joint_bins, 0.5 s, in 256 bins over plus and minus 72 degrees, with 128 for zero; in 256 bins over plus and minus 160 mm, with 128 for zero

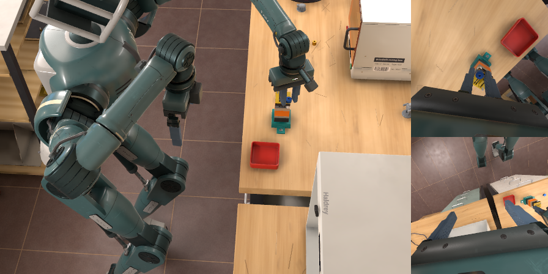R joints 148 49 -105 108 -45 106 -119, 320 -207 372, 0 0 -100, 0 100 0, 110. L joints 107 23 -111 79 -72 79 -10, 531 112 117, 0 0 -100, -88 -48 0, 23. Torso joints 375. Base. Camera 586 -1044 1448, -15 59 -79, 98 20 -4

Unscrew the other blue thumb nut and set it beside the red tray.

128 128 128 128 128 128 128 255 129 128 128 128 129 128 137 0 128 128 128 128
